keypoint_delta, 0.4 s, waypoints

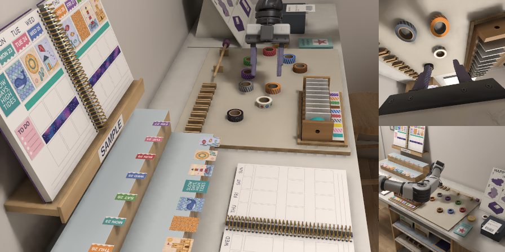R 158 550 1110, -10 87 -48, 98 0 -22, 54. Camera 647, -4 53 84, 100 8 0

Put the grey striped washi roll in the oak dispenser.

R461557597488467456488468456
